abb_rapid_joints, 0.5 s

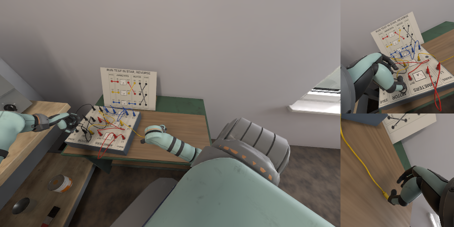R joints 0 17 -17 117 21 -134 104, 334 -316 85, -22 -22 -95, 65 -76 3, 12, tips 15 22 91, 14 57 92, 6 37 63. L joints 64 23 -40 61 98 -75 17, 584 3 238, -26 -27 -93, -72 69 0, 11, tips 14 -22 90, 14 -57 92, 6 -36 62. Torso joints 297. Base. Head -46 46. Camera 86 -59 698, 42 -50 -75, -72 -69 5
T_ROB_R: MoveAbsJ [-0.2,16.5,-17.4,117.0,20.8,-134.0,104.0], vmax, fine, tool0;
T_ROB_R: g_MoveTo 11.9;
T_ROB_R: Set_thumb [14.7,22.1,90.9];
T_ROB_R: Set_index [14.3,56.6,91.7];
T_ROB_R: Set_middle [5.7,36.5,62.7];
T_ROB_L: MoveAbsJ [64.1,22.5,-39.7,60.5,98.2,-74.7,17.1], vmax, fine, tool0;
T_ROB_L: g_MoveTo 11.4;
T_ROB_L: Set_thumb [14.1,-22.5,90.3];
T_ROB_L: Set_index [14.3,-56.5,91.5];
T_ROB_L: Set_middle [5.5,-36.5,62.5];
Set_torso [296.7];
Set_base [0.0,0.0,0.0];
Set_head [-46.4,46.0];

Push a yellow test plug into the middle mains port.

T_ROB_R: MoveAbsJ [2.1,12.9,-15.5,106.1,18.0,-143.8,100.3], vmax, fine, tool0;
T_ROB_R: g_MoveTo 12.0;
T_ROB_R: Set_thumb [14.5,21.5,90.9];
T_ROB_R: Set_index [14.4,56.7,91.8];
T_ROB_R: Set_middle [5.7,36.6,62.8];
T_ROB_L: MoveAbsJ [64.1,22.6,-39.7,60.6,98.2,-74.7,17.1], vmax, fine, tool0;
T_ROB_L: g_MoveTo 11.3;
T_ROB_L: Set_thumb [14.5,-22.1,90.0];
T_ROB_L: Set_index [13.9,-56.4,91.5];
T_ROB_L: Set_middle [5.5,-36.5,62.6];
Set_base [-0.1,-0.1,0.0];
Set_head [-46.3,45.9];
